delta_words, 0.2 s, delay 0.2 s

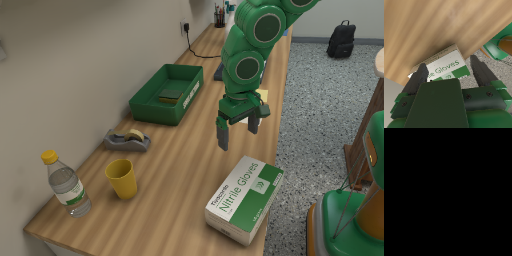R 86 440 513, 0 100 0, 83 0 56, 94. Camera 592, -5 62 79, 100 9 0

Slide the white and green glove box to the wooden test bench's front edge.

R up 31 tipaway 0
